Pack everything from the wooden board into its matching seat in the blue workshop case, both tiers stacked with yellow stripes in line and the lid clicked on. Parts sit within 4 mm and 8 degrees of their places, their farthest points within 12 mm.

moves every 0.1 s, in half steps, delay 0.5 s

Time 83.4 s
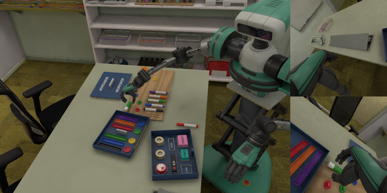C539 R455776583499600500406499534035t515522624i524572625m507572625r490540566l479539560e541733634 L578741420500600499578500562096t515512623i521394624m504394625r487393622l472396602e680708443

hold
R500516502
R501534504
R501550504
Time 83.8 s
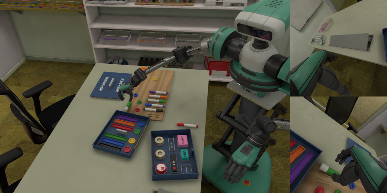C539 R452779587499600500406499535035t515522624i524572625m507572625r490540566l479539560e542733634 L578741420500600499578500562096t515512623i521394624m504394625r487393622l472396602e680708443

R500554502500500502500t500503500i500498500m500498500
R500546502t500505500i500496500m500495500
R502530500t500505500i500496500
R500514500t500505500i500496500m500495500
Rt500505500i500496500m500495500
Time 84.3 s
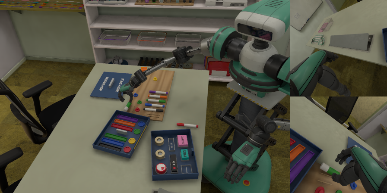C539 R452784588499600500406499535035t515522624i524572625m507572625r490540566l479539560e543735634 L578741420500600499578500562096t515512623i521394624m504394625r487393622l472396602e680708443

Rt500504500i500496500m500495500
Rt500504500i500495500m500495500
Rt500499500i500495500m499500500
Rt500502500i500499500m500499500
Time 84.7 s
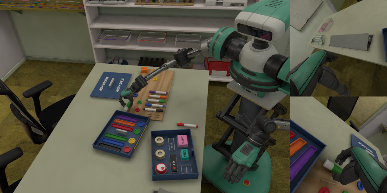C539 R452792588499600500406499535026t515527624i524568625m507567625r490540566l479539560e544737633 L578741420500600499578500562096t515512623i521394624m504394625r487393622l472396602e680708443

Rt500508498i500499499m500497499r500500499l500500499
Rt501515496i499497499m500494498r500500497l500500497
Rt502517495i499494498m499492497
Rt501515495i499493498r500500497l501500497
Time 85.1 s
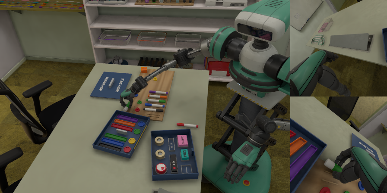C539 R452792588499600500406499535020t515529625i524564626m507563626r490540566l479539560e544737632 L578741420500600499578500562096t515512623i521394624m504394625r487393622l472396602e680708443

R500498500i499492498m499491497r500500497l501500498
R500484500r500500497l501500498
R502466500r500500497l500500498
R507442493500498500500
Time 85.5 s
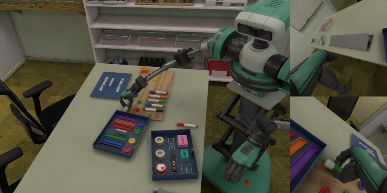C539 R452792588499600500406499535017t515531624i524564625m506563626r490540564l479540557e544737632 L578741420500600499578500562096t515512623i521394624m504394625r487393622l472396602e680708443

R515428483500494500500r500501497l500500498
R534436457500492500500e493482507
R552456435502490498500e495494497
R564480420500490498500r500501498l500501498e497510486
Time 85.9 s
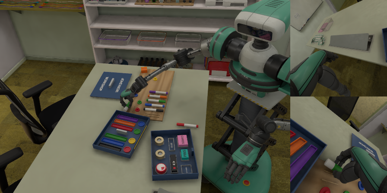C539 R452790588499600500406499535017t515531624i524563625m506562626r490540561l479540555e543737633 L577741420500600499578500562096t515512623i521394624m504394625r487393622l472396602e680708443

R567494416500488498500e500520480
R569500413500488500500e501524471
R567496414500488500500t501515496r499501499l500501499e499524465
R569498415500490498500e499526462
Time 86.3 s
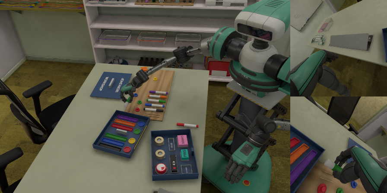C539 R459777580498600501405498530017t515531624i524563625m506562626r490540558l479540553e542733635 L578741420500600499578500562096t515512623i521394624m504394625r487393622l472396602e680708443

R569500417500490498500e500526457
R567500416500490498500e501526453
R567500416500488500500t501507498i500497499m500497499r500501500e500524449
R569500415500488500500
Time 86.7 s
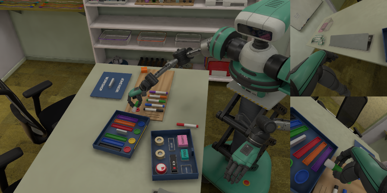C539 R471776564498600501403498524017t515531624i524563625m506562626r490541556l478541551e542738629 L577741420500600499578500562096t515512623i521394624m504394625r487393622l472396602e680708443

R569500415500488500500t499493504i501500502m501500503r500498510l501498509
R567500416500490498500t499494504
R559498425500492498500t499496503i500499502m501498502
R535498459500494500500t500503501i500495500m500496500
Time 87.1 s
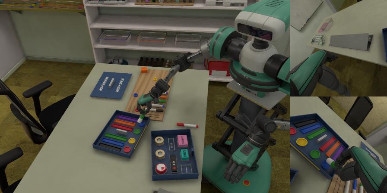C539 R487776544499600501401499515000t516545621i523556624m506555623r490542556l478542551e542743620 L578741420500600499578500562096t515512623i521394624m504394625r487393622l472396602e680708443

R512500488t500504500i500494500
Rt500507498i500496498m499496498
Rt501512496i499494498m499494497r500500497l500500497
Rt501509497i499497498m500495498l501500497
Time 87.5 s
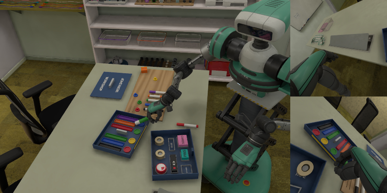C539 R499776529499600501400499509001t515540624i524557626m506555626r490540565l479539559e543748607 L578741420500600499578500562096t515512623i521394624m504394625r487393622l472396602e680708443

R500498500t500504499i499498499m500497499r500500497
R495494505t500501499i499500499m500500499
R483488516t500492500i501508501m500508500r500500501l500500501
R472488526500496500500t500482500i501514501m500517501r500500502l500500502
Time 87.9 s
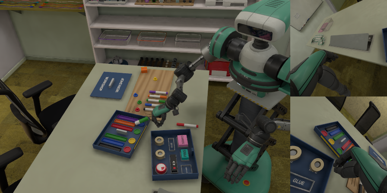C539 R502776526499600501400499507000t515543624i524552625m506551625r490540566l479539559e544749606 L578741420500600499578500562096t515512623i521394624m504394625r487393622l472396602e680708443

R469492528500490500500t500479500i500516500m500519500
R472498526498482500500t500485500i499513500r500500502l500500502
R479498518496474501500r500500502
R485498515496468501500m500502500
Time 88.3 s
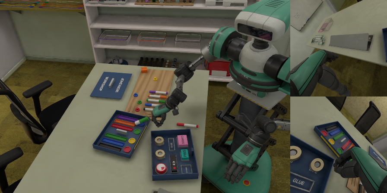C539 R501775527499600501400499507000t515542624i524554625m506553625r490540563l479539557e543748607 L578741420500600499578500562096t515512623i521394624m504394625r487393622l472396602e680708443

R486500513496464499500
R486500513496464499500
R486498513496466499500
R486498513496466499500
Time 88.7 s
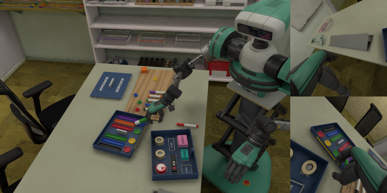C539 R495774532499600500400499497033t515523624i524570626m506571625r490540565l479539559e542745615 L578741420500600499578500562096t515512623i521394624m504394625r487393622l472396602e680708443

R486500513495464497500
R486500513495464497500
R486498513495466497500
R486498513496466499500e496470529
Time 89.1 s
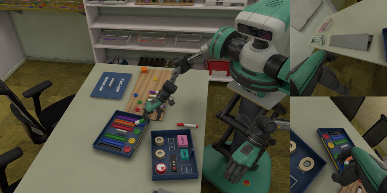C539 R492774534500600497404499473036t515521624i523572626m506572625r490540566l479539560e542741624 L578741420500600499578500562096t515512623i521394624m504394625r487393622l472396602e680708443

R486498513496466499500
R486500513495466497500
R486500513495466497500
R484500513497464496500
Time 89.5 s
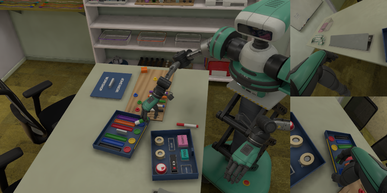C539 R490774536503600495414500449036t515521624i523572626m506572625r490540566l479539560e542737631 L578741420500600499578500562096t515512623i521394624m504394625r487393622l472396602e680708443

R484498513497464496500
R486498511497466496500
R486500513497466496500
R486500511499464496500
